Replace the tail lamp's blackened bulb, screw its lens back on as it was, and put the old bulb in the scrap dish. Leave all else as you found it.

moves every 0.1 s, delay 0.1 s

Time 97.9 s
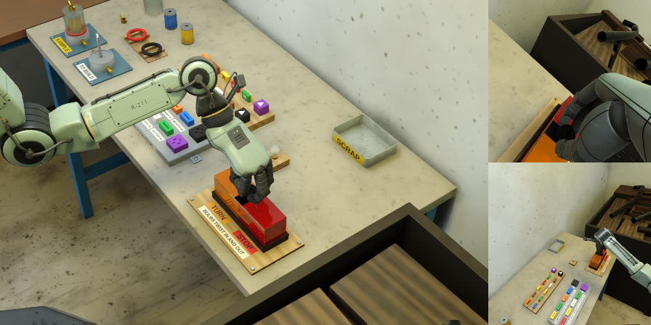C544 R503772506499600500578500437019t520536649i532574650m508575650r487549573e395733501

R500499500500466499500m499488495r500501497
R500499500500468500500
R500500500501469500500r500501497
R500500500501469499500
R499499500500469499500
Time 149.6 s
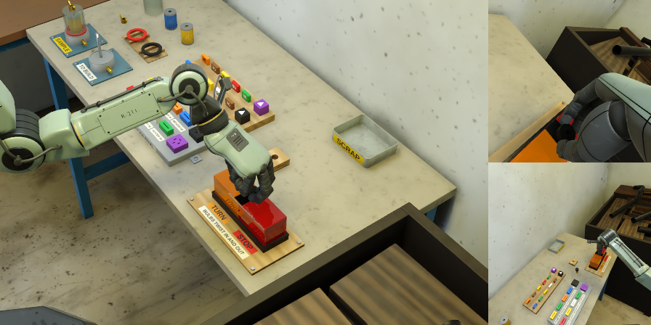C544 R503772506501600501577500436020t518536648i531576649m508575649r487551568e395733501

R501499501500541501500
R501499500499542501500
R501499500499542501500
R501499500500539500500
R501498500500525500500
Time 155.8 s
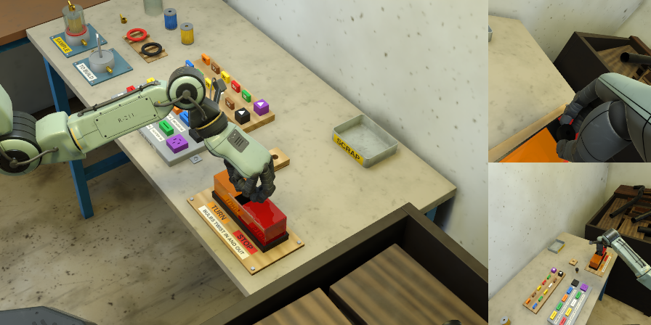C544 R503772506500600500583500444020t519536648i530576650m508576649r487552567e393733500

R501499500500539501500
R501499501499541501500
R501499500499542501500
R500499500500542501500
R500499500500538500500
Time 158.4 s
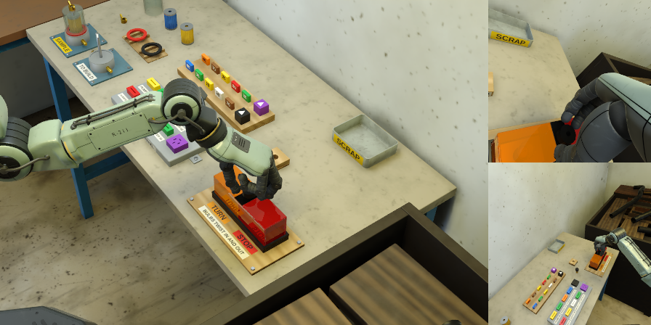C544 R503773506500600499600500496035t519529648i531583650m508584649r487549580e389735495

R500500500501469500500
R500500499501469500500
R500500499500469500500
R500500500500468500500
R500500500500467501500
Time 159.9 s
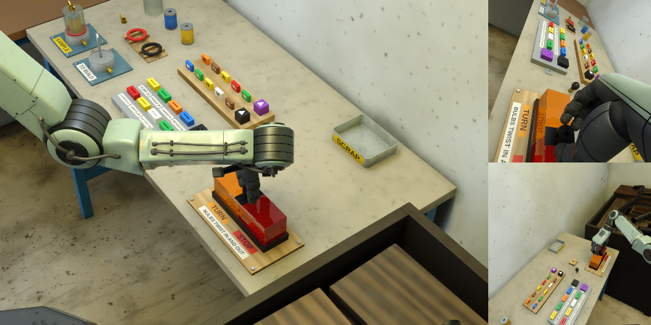C544 R503772506500600500483500599027t519532648i531578650m508579649r487549580e428716486

R499500500500511500500t500497500i500499500m500496500
R499501500499529500500t501505499i499497499m500499499
R499501499500540500500t502516496i498493497m499495497r500500497
R499500499500543500500t503525493i498489496m499491496r500500496
R500500500500542500500t504524492i498488496m499489495
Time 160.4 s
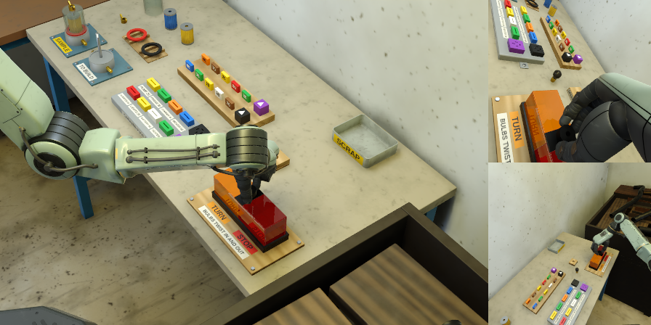C544 R503773506500600500528500596020t518535648i531574650m508575650r487549578e417723486

R500500501500539499500t504524492i498486495m500487495r500500497
R500499501500538499500r500500497
R500499501500536499500r500500497
R500500501500534499500r500501497
R500499500500533499500r500501497
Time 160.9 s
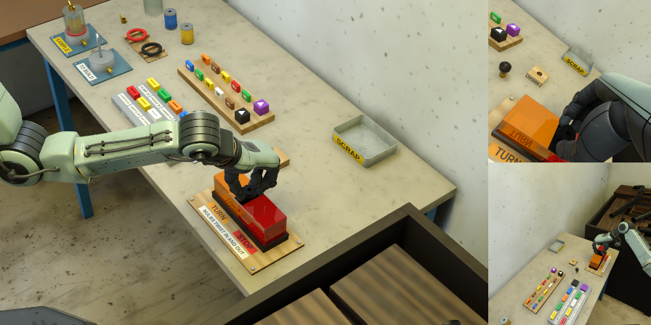C544 R503773506500600500588500548019t519535648i531574650m508574650r487549572e395733492

R500499500500532500500
R500500501500531500500i497487496r500501497
R500499501499531499500
R499499501499531500500
R500499501500531500500r500501499
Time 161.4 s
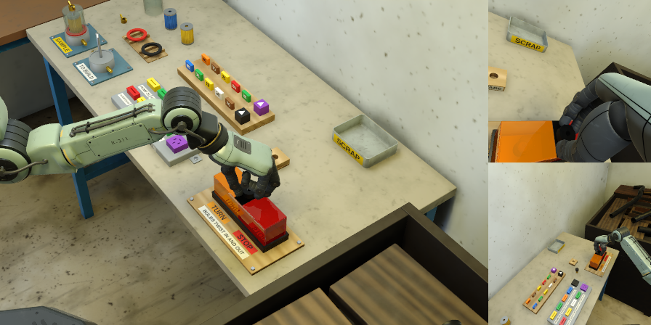C544 R503773506500600500599500489019t519535648i531574650m508575650r487551568e389735496

R500499501500531500500
R500499501499532500500
R500500501499533500500
R500499501500535500500
R500499500500538501500
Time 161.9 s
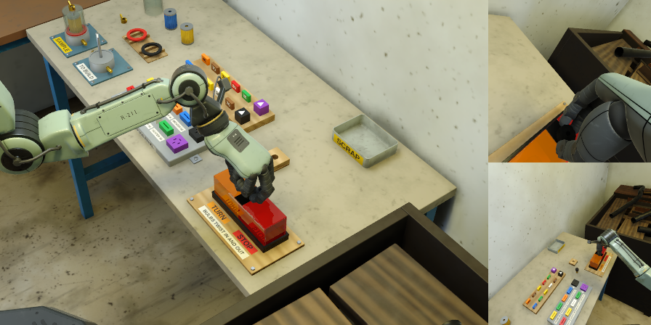C544 R503773506501600500578500438019t519535648i531574650m508574650r487551568e393733500

R500500501500539501500
R500499501500541501500
R500499501500542501500
R500499501499542501500
R500499501500536501500
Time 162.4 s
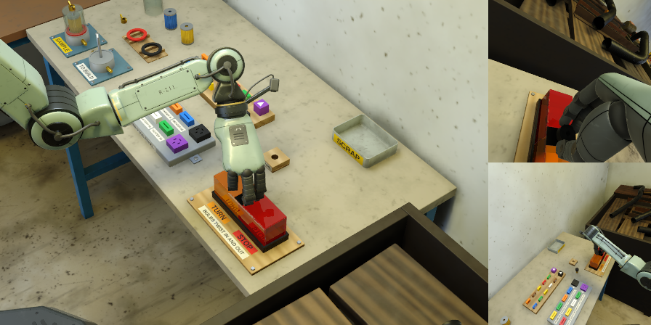C544 R503773506501600500513500401019t519535648i531574650m508574650r487551568e411726508

R500499501500520501500
hold
hold
Rt504522493i498487496m499489495
Rt501510498i499494499m500495498
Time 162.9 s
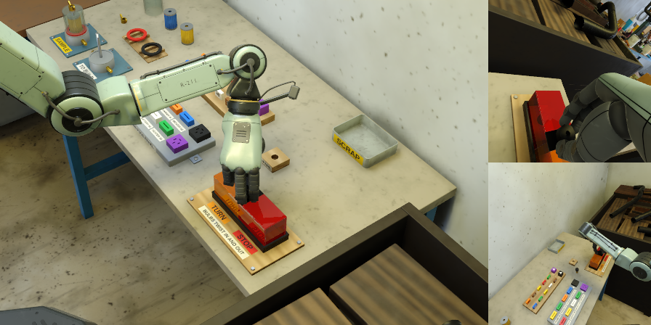C544 R503773506500600500487500401019t519535648i531574650m508574650r487551568e421719511

Rt499500500i499500500m501500500
R500500500500497500500t500499500i500501500m500501500
R500500500500483500500
R500500501500468500500t500500499i500500499m500501500
R499500500500460500500t500499500i500501500m500501500
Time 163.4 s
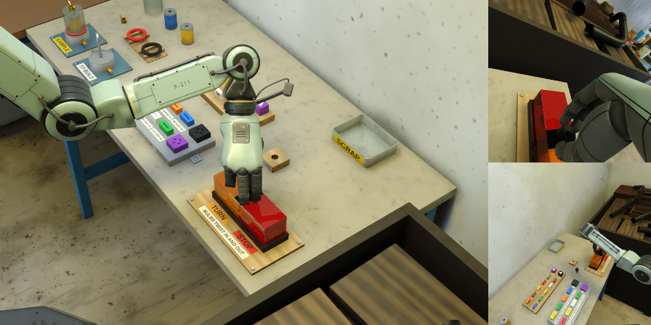C544 R503773506500600500505500400024t519533649i531576651m508577650r487551568e417721510

R499500500500458500500t500494500i500506500m500506500r500499502
R500500500500459499500i500508499m500508499r500498506
R500501500500460499500i500506499m500506499r500499506
R500501500500462500500t501500500i500502500m500501500r500499507
R499500499500465500500t500501500i500499500r500499506
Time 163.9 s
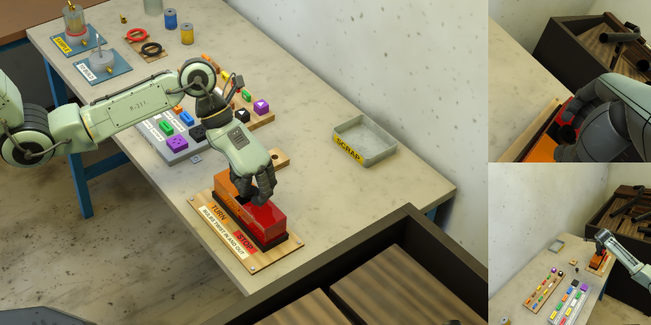C544 R503773506500600499575500433037t519528648i531584650m508585649r487550574e398732502

R499500499501467499500
R500501499501468499500
R500501499501469500500r500500501
R500501500501470500500
R500500500500470500500
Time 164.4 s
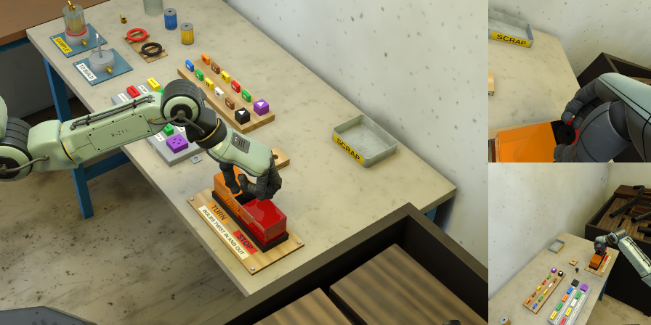C544 R503773506500600500600500491035t519529648i531583650m508583650r487549579e389735496

R500500499500470500500
R500500499501470500500
R500501500501469501500
R500501500500467501500
R500500500500466500500
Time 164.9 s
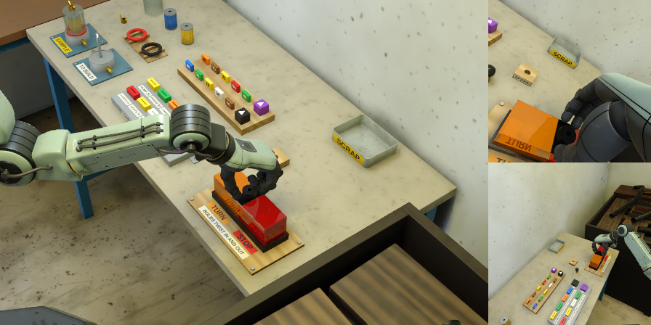C544 R503773506500600500588500548035t519529648i531583650m508583650r487549579e393734492

R500500499500465500500
R500500499500464501500
R500500500500462501500
R501500500500459501500
R500500500500458501500
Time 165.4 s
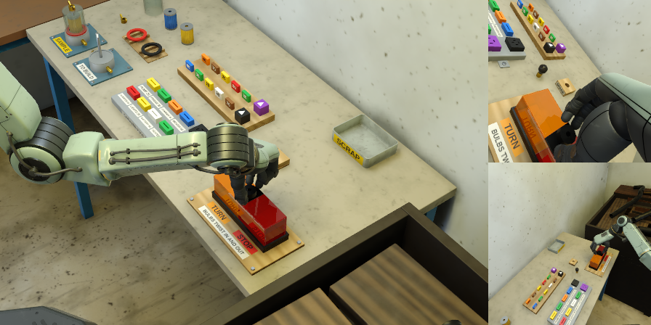C544 R503773506501600500535500594035t519529648i531583650m508583650r487549579e410727487

R500500500500458501500t500499500i500501500
R500499500500469501500t500503500i500497500m500496500
R500499500500487501500t500507500i500493500m500493500
Rt500510500i500490500m500490500
Rt500510500i500490500m500490500
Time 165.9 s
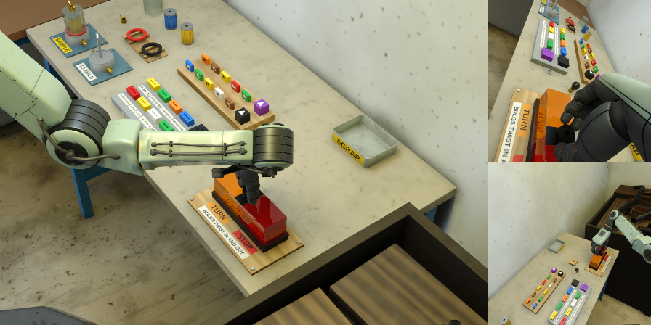C544 R503773506501600501483500599024t519533649i531577650m508576650r487549579e428716486

R499500500499511501500t500498500i500495500m500495500
R500501500499529501500t501506498i499498499m500497498
R499501500500540500500t503517495i498495498m499493496r500500497
R499500499500543499500t504526492i498491497m499490495
R499500500500542499500t504526492i498490496m499489495r500500496
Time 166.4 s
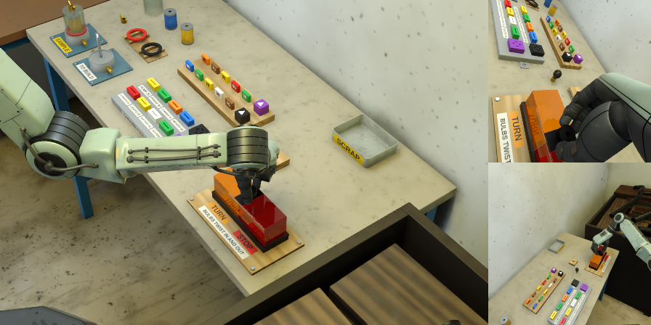C544 R503773506500600500536501593020t519535648i531575650m508574650r487549577e413726487

R499500501500539499500t504525492i498487496m499487495r500500497
R500500501500538500500r500500497
R500500501500536500500i498488496r500500497
R499500500500534499500t504526492r500501497
R499499500500533499500r500501497
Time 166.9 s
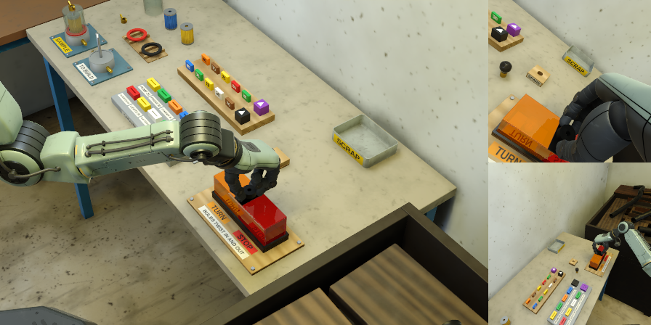C544 R503773506500600500588500548019t519535648i531574650m507574650r487549572e395733492

R500500501500532499500
R500500501500532499500r500501497
R500499501499532500500
R500500501499531500500
R500500501500531499500t503525492r499501499
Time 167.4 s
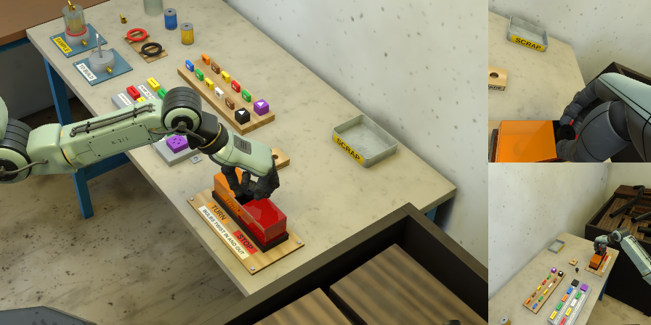C544 R503773506500600500600500495019t519536648i531574650m507574650r487551568e389735495

R500499501500532500500
R500499501500532500500
R500500501499533500500
R500499501499535500500
R500499500500538500500
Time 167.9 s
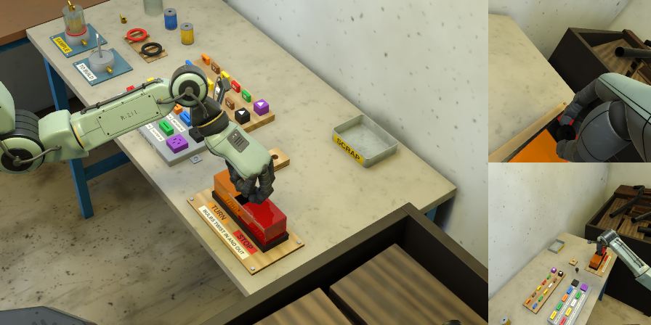C544 R503773506500600500579500438019t518536648i531575650m507574650r486552568e393733500

R500500500500540501500
R500500501500542501500
R500499501500542500500
R500499501500541501500
R500499500500536501500
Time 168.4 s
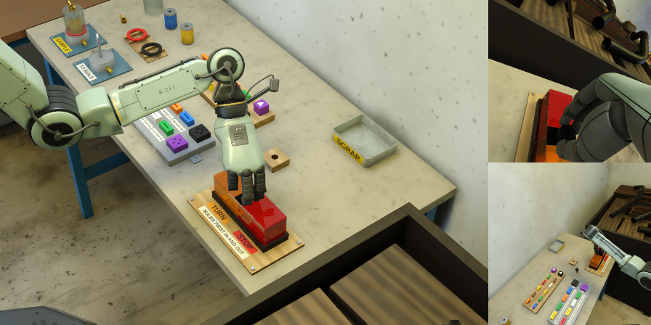C544 R503773506501600500504500400019t518536648i531575650m507574650r486552568e415723510

R500499500499520501500
hold
hold
R500499500501500500500t503522493m500488495
Rt501510498i499495499m500495498
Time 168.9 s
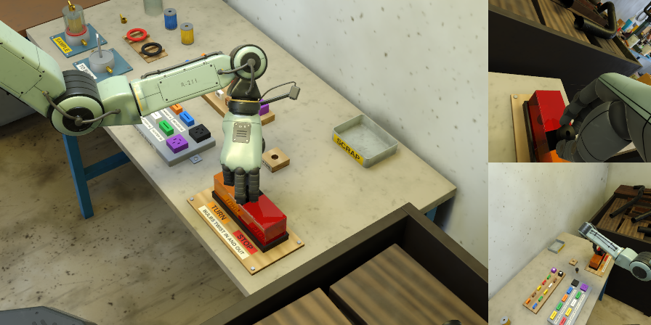C544 R503773506500600500487500401019t518535648i531575650m507574650r486552568e421719511

Rt499500500i500501500m499500500
R500500501500497500500t500499500m500501500
R500500501500482500500i500501500
R499500500500467500500m500501500
R499500500500460499500t500498500i500501500m500501500
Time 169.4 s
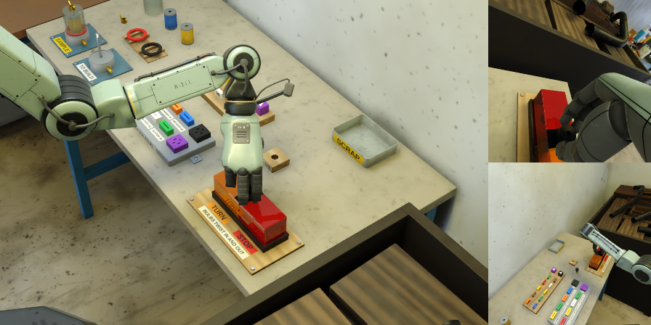C544 R503773506500600500506500400023t518533649i531577650m507576651r486552568e418721510

R500500500500458499500t500495499i500505499m500506499r500499502
R500500500500459499500t501494500i500507499m501509499r500498506
R500501500500461500500t501497500i500505500m501506499r501497508
R500501499500462500500m501502500r501498508
R499500499500465499500t500501500
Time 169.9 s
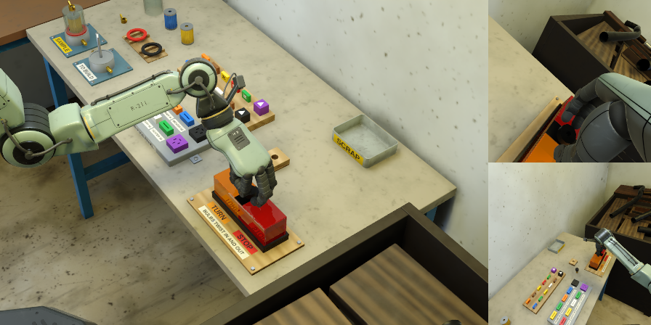C544 R503773506499600500574501433036t519528649i531584650m508584650r486549575e398732503

R499500500501467499500i500499500m500499500r500500503
R500500500501468499500m500499500
R500500499500469499500r500500501
R500501499500470500500r500500501
R500500500501470500500
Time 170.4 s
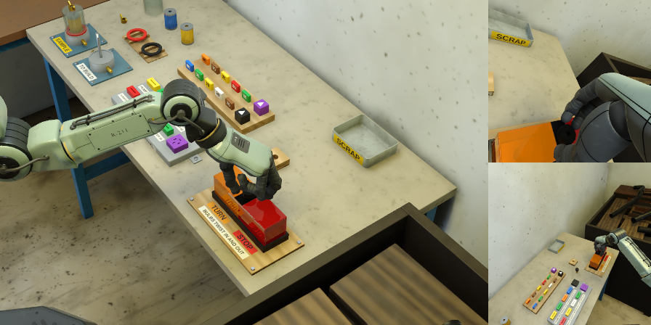C544 R503773506500600499600500490035t519529649i531583650m508583650r487548579e389735496

R500500500501469500500
R501500499501469500500
R500500499500469500500
R500501500500468501500
R500501500500467501500
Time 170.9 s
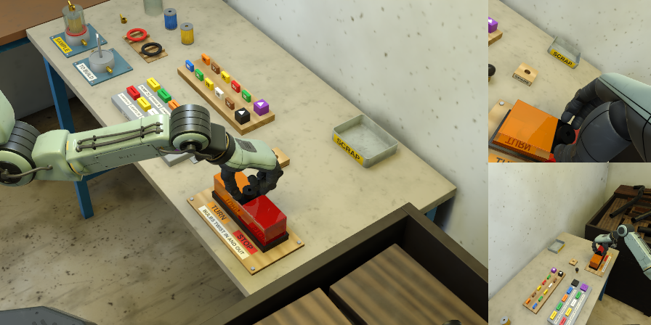C544 R503773506501600499588500548035t519529649i531583650m508583650r487548580e393734492

R500500499500465500500
R500500499501464501500
R500500500500461501500
R500500500500459501500
R500500500500458501500
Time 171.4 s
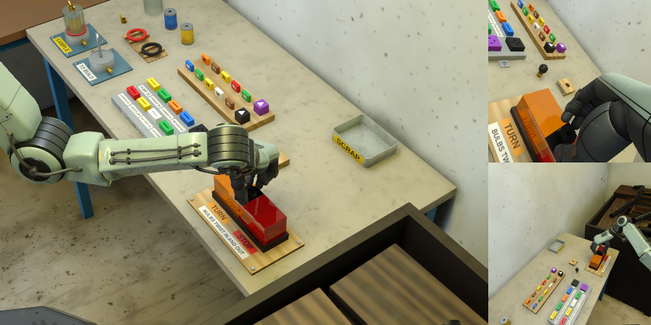C544 R503773506501600500535500594035t519529649i531583650m508583650r487548580e410727487

R501499500500458501500
R500499500500469501500t500503500i500497500m500496500
R500499500500487501500t500507500i500493500m500493500
R499500500t500510500i500490500m500490500
Rt500504500i500489500m500490500
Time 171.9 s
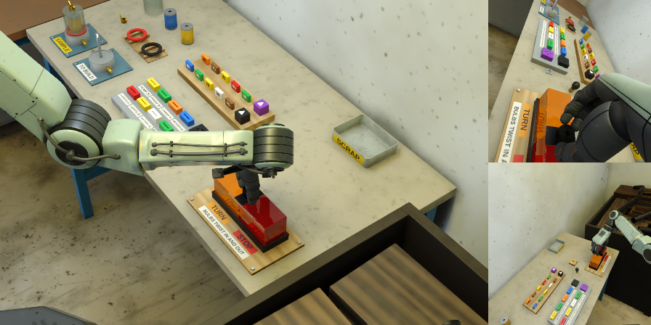C544 R503773506500600501483500599026t519533649i531578650m508578650r487548580e428716486

R499500500499511500500t501503499i500500499m500500499
R500501500499529500500t502513496i499498498m500498497r500501497
R499501500500540500500t503523493i498494497m500494496r500500496
R499500500501542500500t503524492i498490497m499491496
R499499501501541500500t504524492i498488496m499489496r500500497
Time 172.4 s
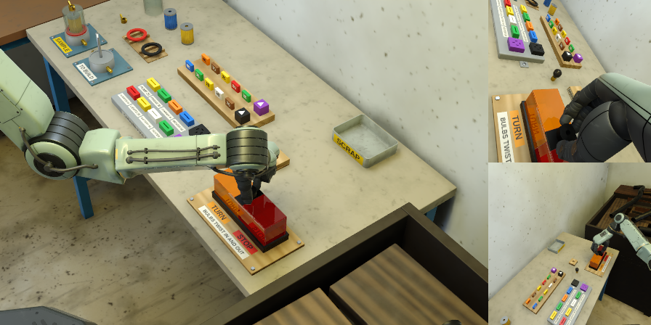C544 R503773506500600500528500596020t518536648i531576649m508575649r487549576e417723486

R499499502500539499500t504523493r500500497
R500499502500538499500r500500497
R500499501500536499500r500501497
R500499501500534499500t505524492i498489497r500501497
R500499501500533500500
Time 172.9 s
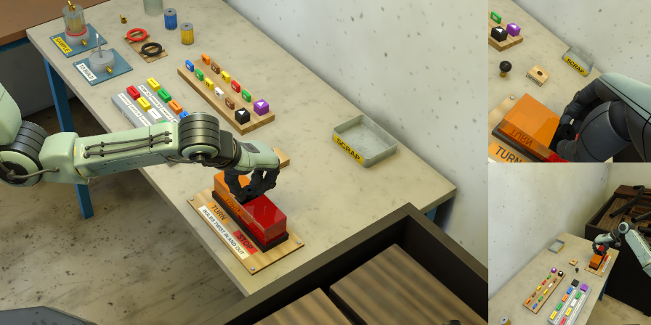C544 R503773506500600500585500553019t518536648i531575649m507575649r487549572e397732491

R500499501500532500500r500501497
R500499502499531499500
R500499502499531499500
R500499501500531500500i498488496r500502499
R501499501500531500500
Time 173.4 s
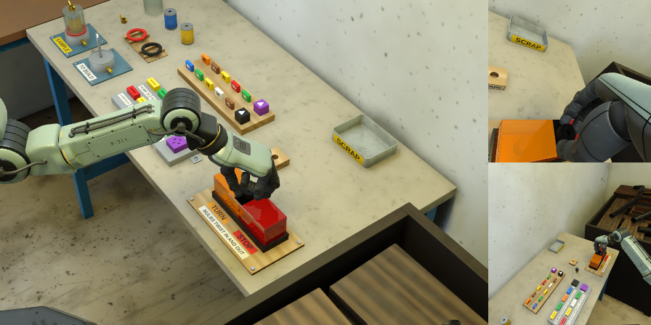C544 R503773506500600501599500490019t519536648i531576650m507575649r487551568e389735496

R501499501499532500500
R501499501499532500500
R501499501499533500500
R501499501500536500500
R500499500500534500500
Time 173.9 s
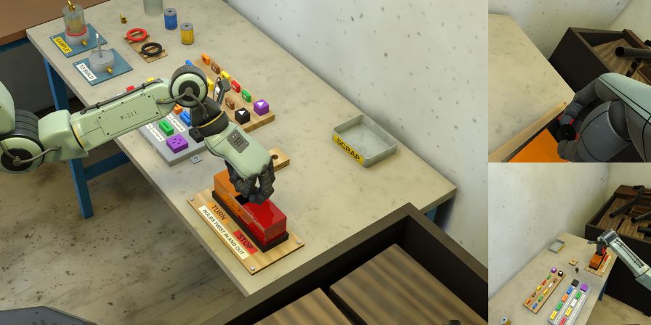C544 R503773506500600500579500438019t516536648i531575649m507575649r487552568e393733500

R500499500499520500500
Rt509523493
R500498500500501501500
hold
hold
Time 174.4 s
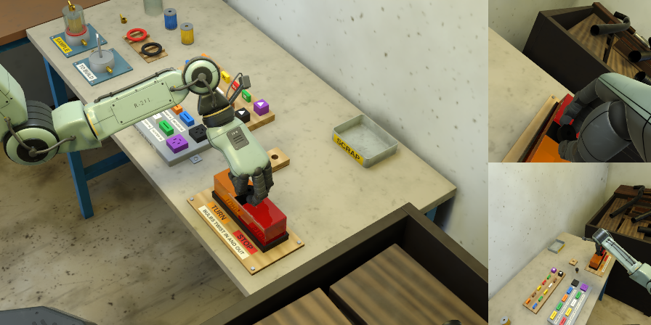C544 R503773506500600500561500421019t515536648i531574649m508576649r487552568e399731504

Rt510524492m500488495
hold
hold
R500498500t511524492
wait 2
R500498500500519500500
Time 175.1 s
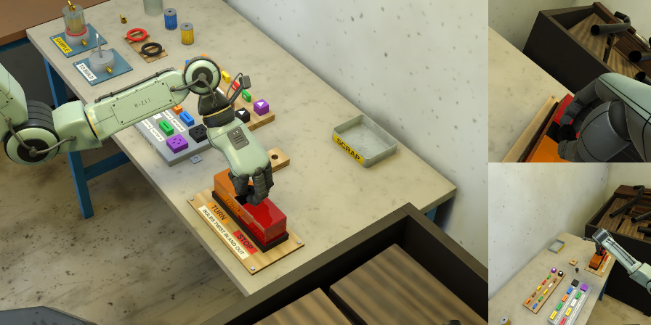C544 R503773506500600500562500421019t516536648i531574649m508576649r487552568e400731504

R500498500500536500500
R500498500500531500500
R500498500500514500500
R500497500
hold
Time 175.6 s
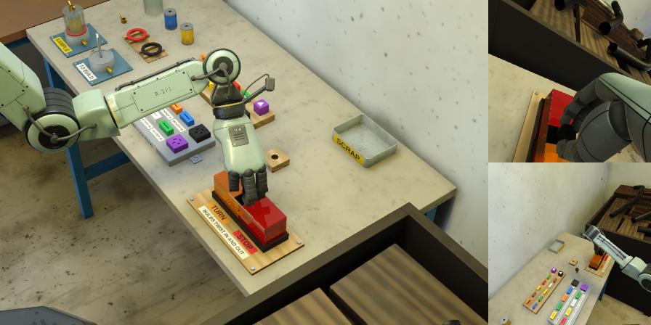C544 R503773506500600500527500404019t519536648i531575649m508575649r487552568e409727508

hold
R500498500500512500500
R500498500500529500500
R500498500500534500500
R500498500500520501500
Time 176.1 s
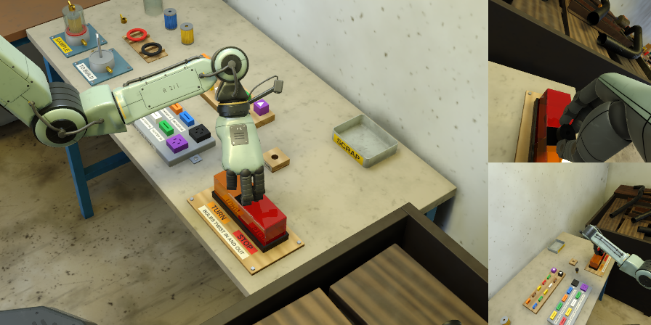C544 R503773506501600500507500400019t518536648i531575649m508575649r487552568e415723510

R499498500500506501500t510524493
hold
R499498500500501500500
Rt512524492
Rt508516496i498492498m499491497
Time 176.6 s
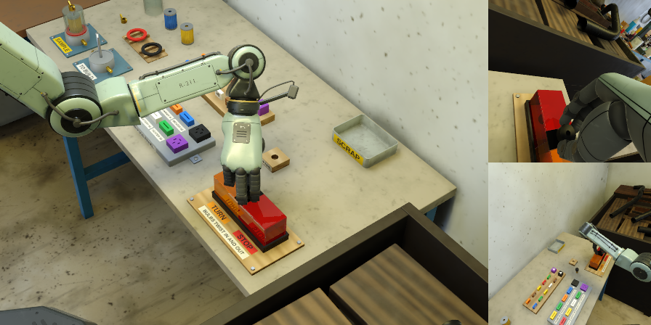C544 R503773506500600500490500401020t517536648i531575649m508576650r487552568e420720511

Rt502504499i500498499m500498499
Rt500499500i500501500m500500499
Rm500501500
R499499500500496500500t501500500i499501500
R500500500500480500500t501500500m500501500
R500500500500465500500t501497500i500503500m500504500
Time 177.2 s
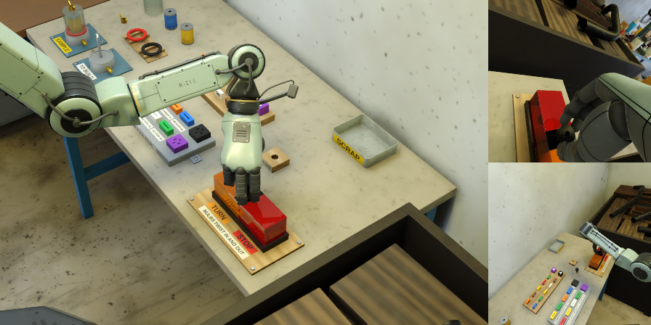C544 R503773506500600500496500400024t517534649i531577650m508578650r487552568e416722510

R499499500500459500500t501494500i500506500m500506500r500498504
R499500500500459499500t502495500m500504500r500497508
R499501499500460499500t502498500r500497508
R500501499500462499500r500499506
R500500500500464499500r500500504
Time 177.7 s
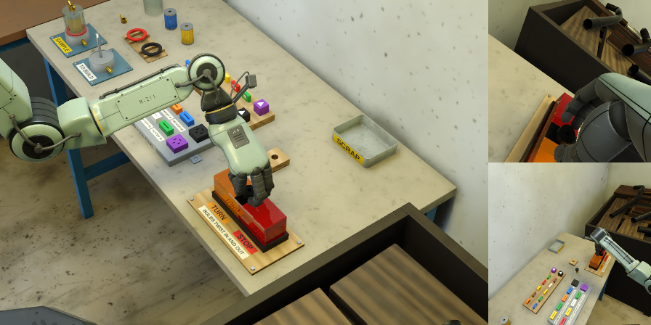C544 R503773506500600500561500420035t519529649i531583650m508583650r487549575e400731504

R499500500500470499500t500503500i500498500m500497500r500500503
R499500500500484500500t500507500i500494500m500494500
Rt500510500i500491500m500491500
Rt500511500i500490500m500490500
Rt501501499i500500499m500499499
